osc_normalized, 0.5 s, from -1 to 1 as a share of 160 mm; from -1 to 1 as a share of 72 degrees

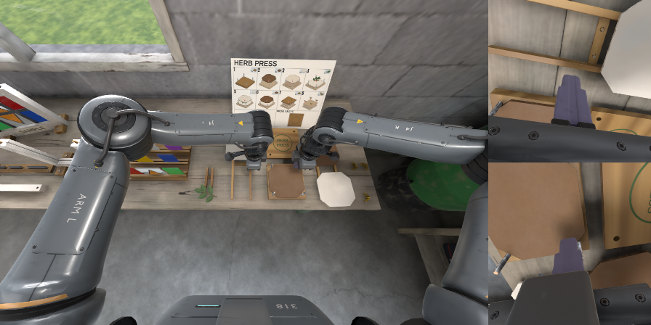R 458 -223 78, 0 0 -100, 100 0 0, 0. L 457 -34 79, 0 0 -100, 100 0 0, 0. Base. Head 0 69. Camera 216 0 728, 37 0 -93, 0 -100 0

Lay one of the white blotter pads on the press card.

[0.526, 0.569, -0.056, 0.000, -0.001, 0.007, 1.00, 0.519, 0.578, -0.061, -0.001, 0.001, 0.006, 1.00, 0.000, 0.000, 0.000, 0.000, 0.000]
